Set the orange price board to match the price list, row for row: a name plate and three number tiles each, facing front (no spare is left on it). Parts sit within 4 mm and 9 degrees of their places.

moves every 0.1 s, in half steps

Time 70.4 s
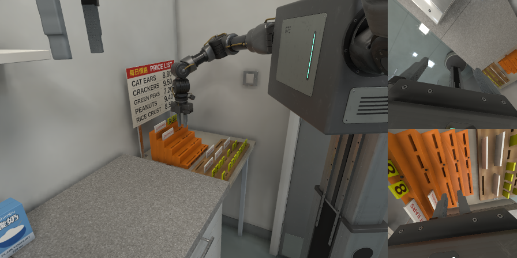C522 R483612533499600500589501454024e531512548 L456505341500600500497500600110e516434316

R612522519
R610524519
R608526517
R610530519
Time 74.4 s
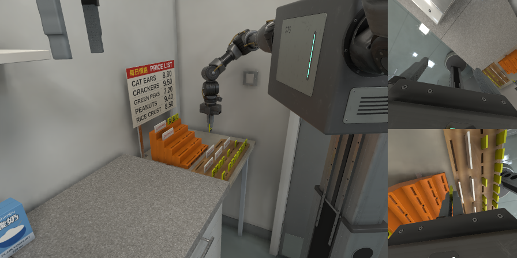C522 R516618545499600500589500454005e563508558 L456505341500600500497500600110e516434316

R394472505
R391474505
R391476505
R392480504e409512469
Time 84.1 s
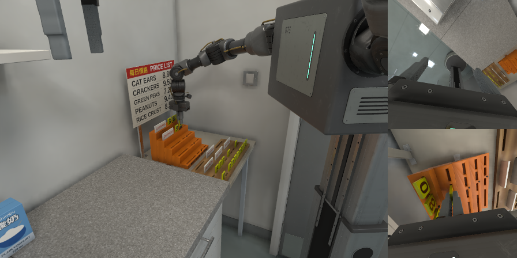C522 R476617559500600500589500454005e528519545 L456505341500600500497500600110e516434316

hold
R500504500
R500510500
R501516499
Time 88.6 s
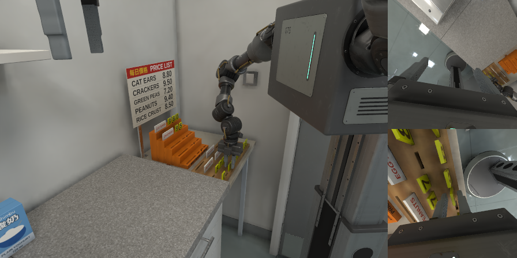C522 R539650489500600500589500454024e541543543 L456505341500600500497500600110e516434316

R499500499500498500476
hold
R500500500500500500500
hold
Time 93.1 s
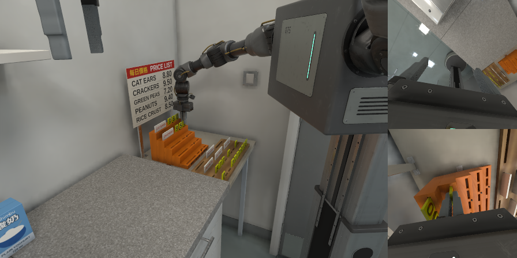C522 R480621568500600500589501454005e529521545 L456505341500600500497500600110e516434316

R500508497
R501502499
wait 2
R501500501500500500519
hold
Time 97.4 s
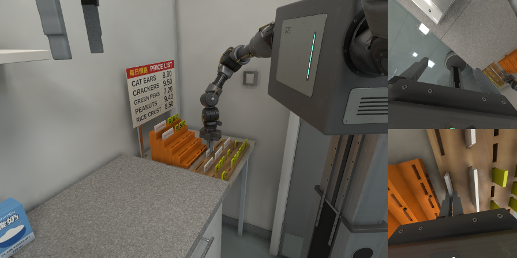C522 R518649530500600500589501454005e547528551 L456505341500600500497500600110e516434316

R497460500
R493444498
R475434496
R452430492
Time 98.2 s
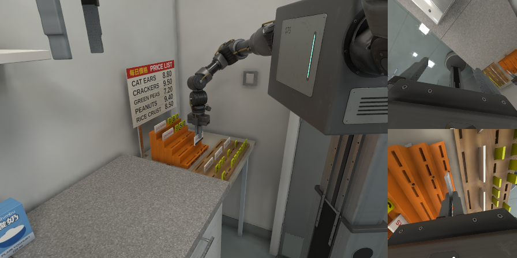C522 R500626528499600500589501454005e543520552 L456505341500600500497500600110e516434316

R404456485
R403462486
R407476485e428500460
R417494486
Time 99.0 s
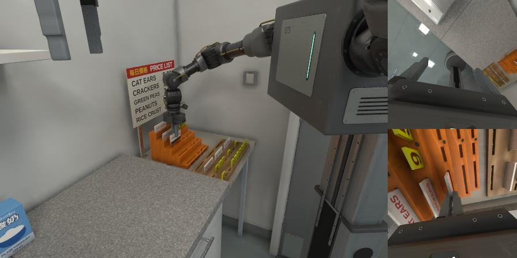C522 R471624524500600500589500454005e521524539 L456505340500600500497500600110e516434316

R501518501
R503508500
hold
hold
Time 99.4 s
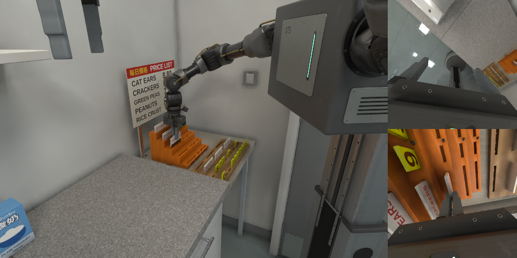C522 R471626524499600500589501454005e521525539 L456505341500600500497500600110e516434316

hold
R500504500
R500510500
R500516500
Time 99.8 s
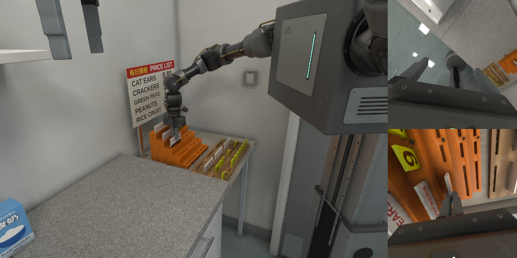C522 R471627524500600500589501454005e521526538 L456505341500600500497500600110e516434316

R499516499
R500516500
R501514499
R501508499
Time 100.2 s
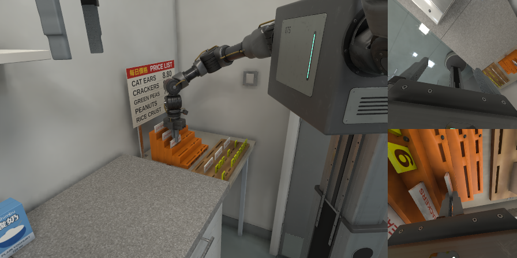C522 R471631524500600500589501454005e520527537 L456505341500600500497500600110e516434316

hold
hold
R500500500500500500519
hold
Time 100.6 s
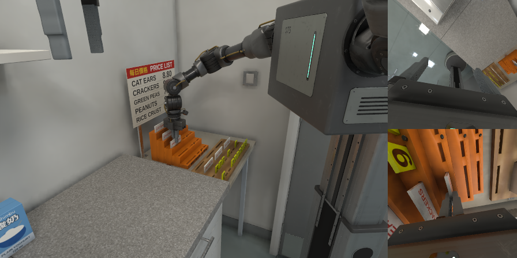C522 R471631524499600500589501454005e520528537 L456505341500600500497500600110e516434316

hold
hold
hold
hold
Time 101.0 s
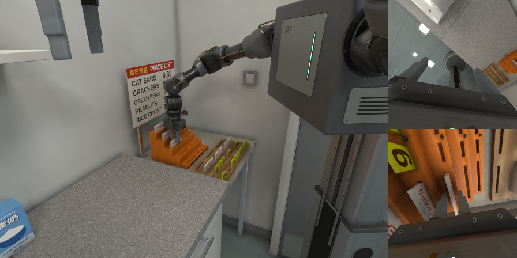C522 R471631524499600500589501454024e520528537 L456505341500600500497500600110e516434316

R501492499
R500476500
R503456500
R504440499
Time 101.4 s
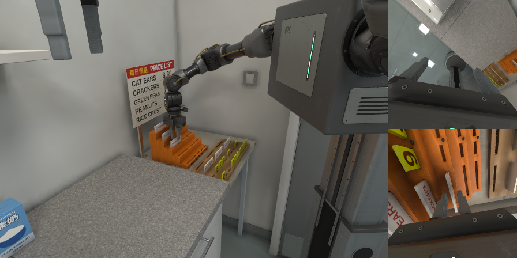C522 R471626524499600500589501454024e521525539 L456505341500600500497500600110e516434316

R522440494
R550456487
R579480477
R596500472
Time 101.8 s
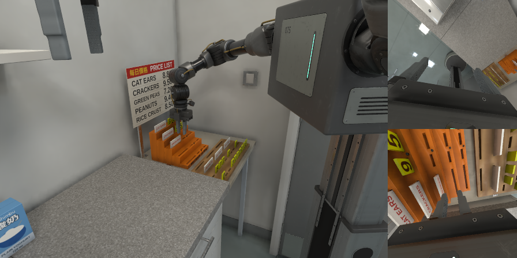C522 R482617520499600501589501454024e529520545 L456505340500600500497500600110e516434316

R603516471499500499500
R603526471
R600532470
R598536470
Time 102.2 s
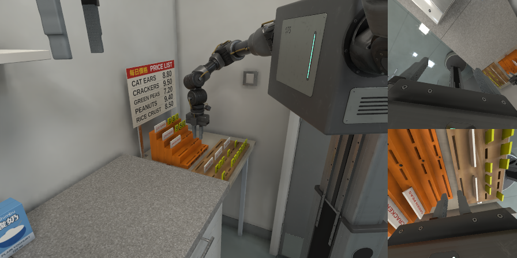C522 R503623514499600500589501454024e539521550 L456505341500600500497500600110e516434316

R598540470
R598544470e527512508
R595548470
R587550474
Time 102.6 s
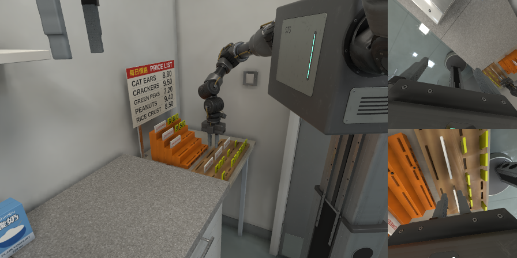C522 R522632507500600500589500454024e545524551 L456505341500600500497500600110e516434316

R576552479
R553550484
R533550489
R514554495
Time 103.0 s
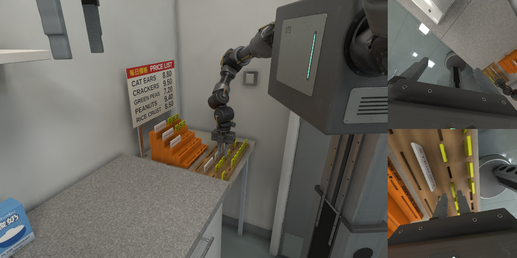C522 R532643504500600500589500454024e547530550 L456505341500600500497500600110e516434316

R503550500
R500538500
R500520500
hold
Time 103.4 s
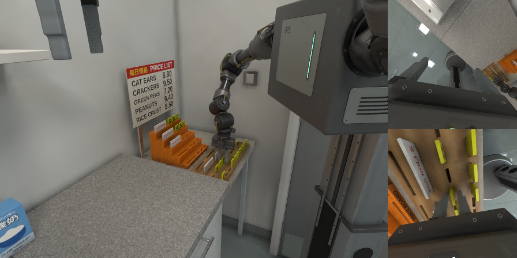C522 R532650504500600500589500454024e546535548 L456505341500600500497500600110e516434316

hold
hold
hold
R499500499500500500476
hold
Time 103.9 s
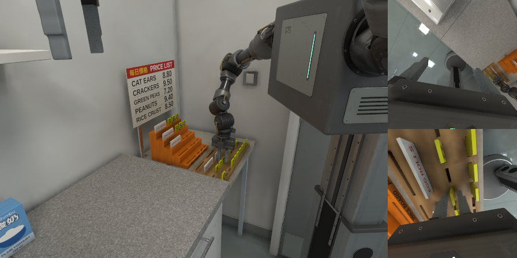C522 R532650504500600500589500454022e546535548 L456505341500600500497500600110e516434316

R500500500
hold
hold
hold
R500490500
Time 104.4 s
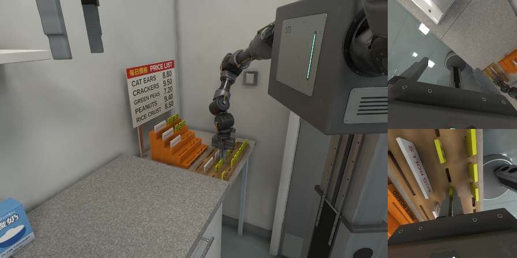C522 R532650504500600500589500454005e546535548 L456505341500600500497500600110e516434316

R500474500
R494450503
R487430509
R469420523
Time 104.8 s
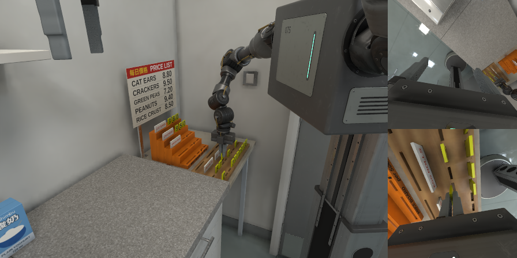C522 R531641505499600500589500454005e548530551 L456505341500600500497500600110e516434316

R447424540
R427434553
R415444561
R412454564
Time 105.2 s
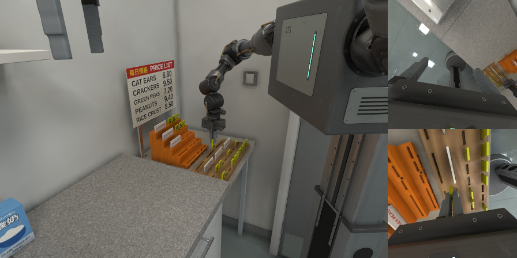C522 R520628513500600500589500454005e549520554 L456505340500600500497500600110e516434316

R411462565
R411466565
R408468565
R409476567e461492487
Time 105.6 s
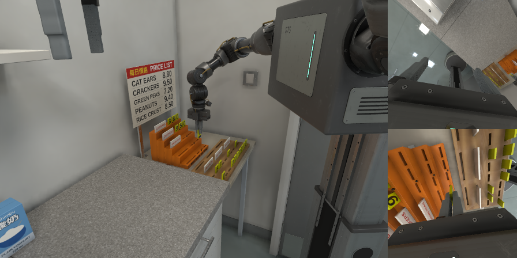C522 R500619529500600500589500454005e546517553 L456505341500600500497500600110e516434316

R408482565
R418492559
R434504547
R455520533
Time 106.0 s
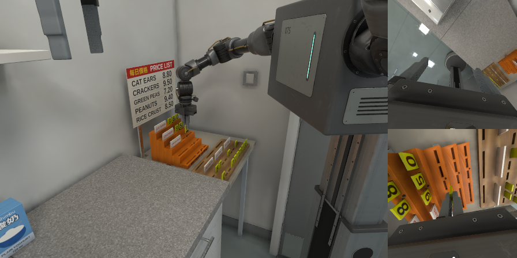C522 R485617541500600499589500454005e536518549 L456505341500600500497500600110e516434316

R478538517
R494544505
R503536500
R501522499
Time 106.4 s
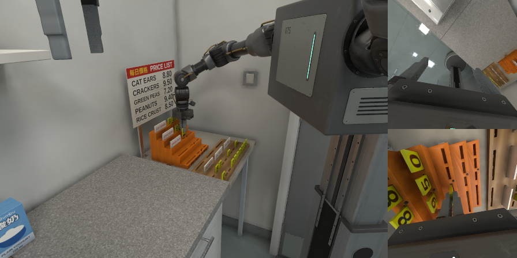C522 R481625544500600500589500454005e532522546 L456505341500600500497500600110e516434316

hold
hold
hold
R500504500
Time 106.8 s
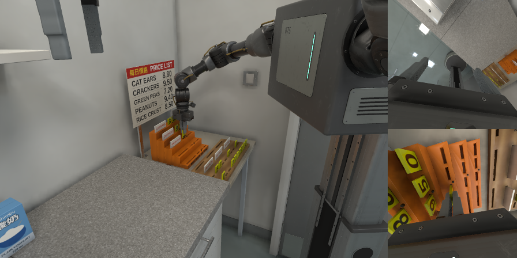C522 R481626544500600500589500454005e532523546 L456505341500600500497500600110e516434316

R499510499
R500516497
R500518497
R500518500
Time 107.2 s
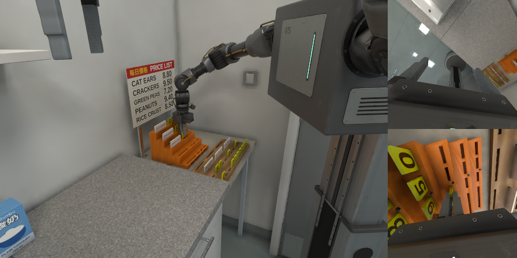C522 R481629544500600500589500454005e531524545 L456505341500600500497500600110e516434316

R500514500
R501508499
hold
hold
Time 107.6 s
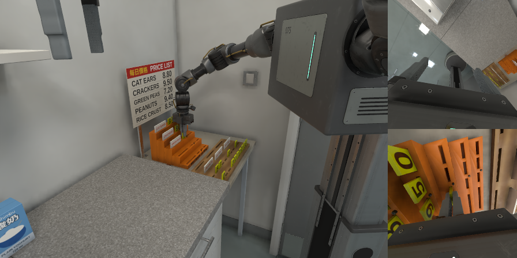C522 R481631544499600500589501454005e531525545 L456505340500600500497500600110e516434316

hold
R500502500499500499519
hold
R501502499500500500500
hold
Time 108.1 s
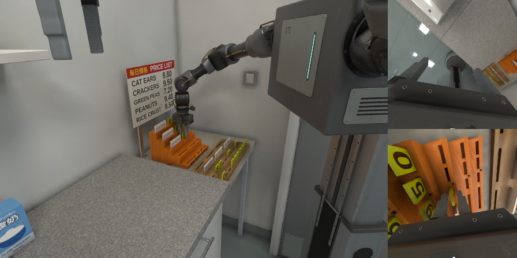C522 R481631544500600500589500454024e530525545 L456505341500600500497500600110e516434316

hold
hold
R500490500
R500476500
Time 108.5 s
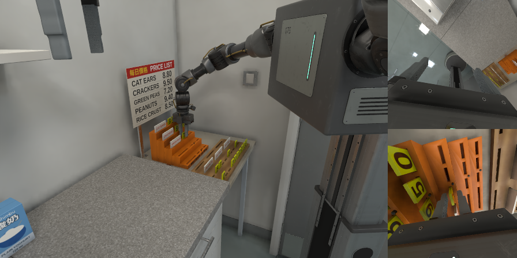C522 R481630544500600500589500454024e531525545 L456505341500600500497500600110e516434316

R500458500
R504442499
R524440497
R554450491
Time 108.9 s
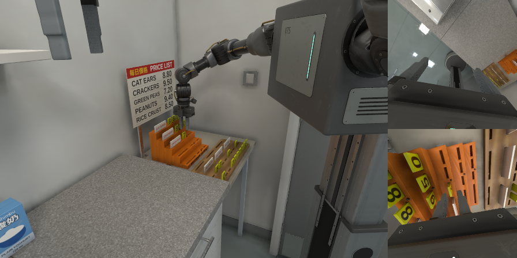C522 R484619543499600500589501454024e535519548 L456505341500600500497500600110e516434316

R581470485
R600488482
R608502479
R608512479
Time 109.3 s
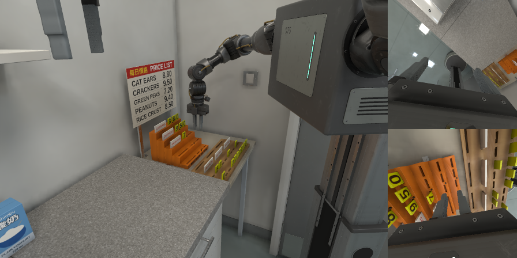C522 R504617539499600500589501454024e550514555 L456505341500600500497500600110e516434316

R607518481
R607522481
R606526479
R606530479
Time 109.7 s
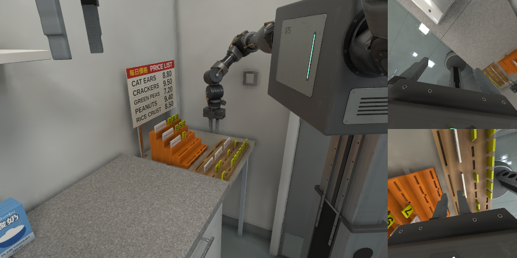C522 R523621535500600500589500454024e563510558 L456505341500600500497500600110e516434316

R604534480
R604538480
R600542482
R594548481
